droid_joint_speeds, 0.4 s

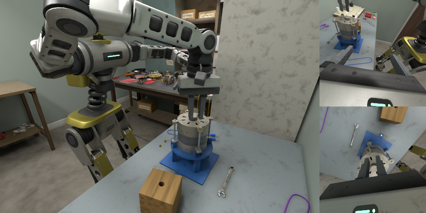R joints 116 21 -120 82 -63 75 113, 500 -102 212, 0 0 -100, -88 -47 0, 19. L joints 80 72 -97 100 -22 69 -99, 374 194 198, -18 -92 -35, -98 19 0, 110. Torso joints 417. Base. Camera 592 -540 426, -41 83 -39, 90 43 -2

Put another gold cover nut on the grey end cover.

[0.00, 0.00, 0.31, 0.55, -0.16, 0.04, -1.18, 0.83, 0.00, 0.00, 0.00, 0.00, 0.00, 0.00, 0.00, 0.00, 0.000, 0.000, 0.000, 0.000]
